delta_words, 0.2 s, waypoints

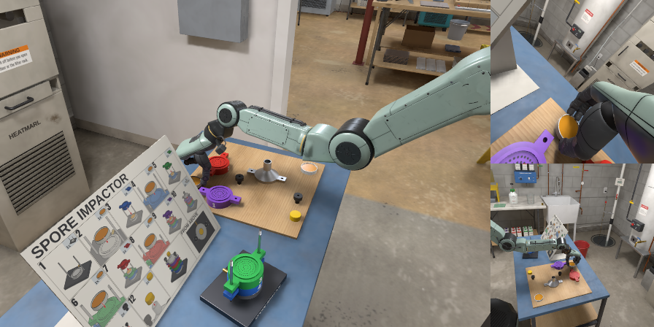R -147 680 894, 0 100 0, -98 0 17, 48, tips 19 21 149, 31 88 150, 8 88 150, -14 49 72. Base. Camera 1520, 2 57 82, 100 -3 0

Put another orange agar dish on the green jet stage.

R right 16 up 26 near 8 tipaway 0 close 15t500510499i500495500m500495499r500500498 B500500500
